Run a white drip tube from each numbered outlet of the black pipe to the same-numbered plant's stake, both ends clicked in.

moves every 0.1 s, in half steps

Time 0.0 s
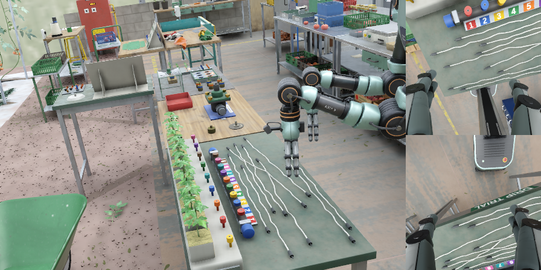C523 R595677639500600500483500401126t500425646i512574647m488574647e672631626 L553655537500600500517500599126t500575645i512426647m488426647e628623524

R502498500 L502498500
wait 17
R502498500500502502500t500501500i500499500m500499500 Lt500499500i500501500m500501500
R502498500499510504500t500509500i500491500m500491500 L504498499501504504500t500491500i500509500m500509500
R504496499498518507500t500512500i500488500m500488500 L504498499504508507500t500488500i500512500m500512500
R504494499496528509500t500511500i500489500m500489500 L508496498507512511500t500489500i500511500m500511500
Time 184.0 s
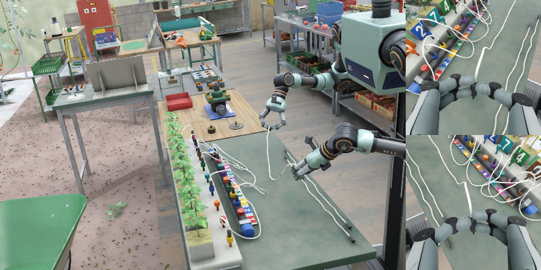C523 R553678654459574447411481541002t500488629i512505631m488510631e648649719 L563678549450574545580520556002t500511629i512495631m488491631e668645505

B497564500
B497560499
B497555499
B497546499
B498537500
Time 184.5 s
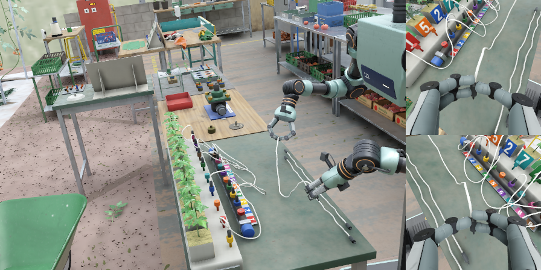C523 R557678625459575447411480541002t500488629i512505631m488510631e652649689 L566678519450573546580520556002t500511629i512495631m488491631e672645475

B499526500
R502500508498500500500 B499515500
hold
hold
hold
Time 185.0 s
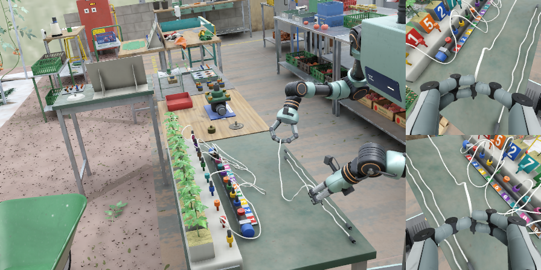C523 R558678621459574447411481541002t500488629i512505631m488510631e654649682 L567678515450574545580520556002t500511629i512495631m488491631e673645468

hold
hold
R499498494493508506500 L500498498507496504500
R490498492482516513500 L495498503513492509500
R463500482470526520500 L477494516522486515500
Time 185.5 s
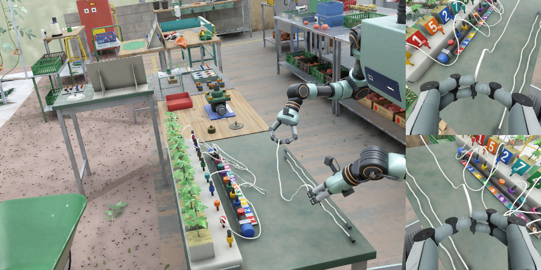C523 R555678619451567444415479549002t500488629i512505631m488510631e656648682 L566678516445569548577520560002t500511629i512495631m488491631e674644467

R431500470463532524500 L458490529530482520500
R405502457461534526500t500518487i500484489m500484490 L439488536530480521500
R391502451463532526500t500520486i500482488m500483489 L431488540528482520500
R386506448466532523500t500522483i500480486m500481487 L431486540525484517500
R389508449468530522500t500523482i500480485m500480486 L433486539525486517500
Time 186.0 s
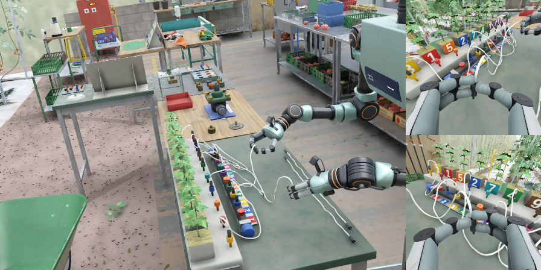C523 R528678607423534446439485578002t500489629i512505631m488510631e653662652 L549674526427545552563514576002t500511629i512495631m488491631e671657489

R395512450468528522500 L437486538525486517500
R404516454470526520500i500480485 L445486536522486515500
R425516463475522516500 L457490527517488512500
R446514474482518513500 L472494519515490511500
R463512482486514510500t500521483i500481486m500481487 L482494513510492508500
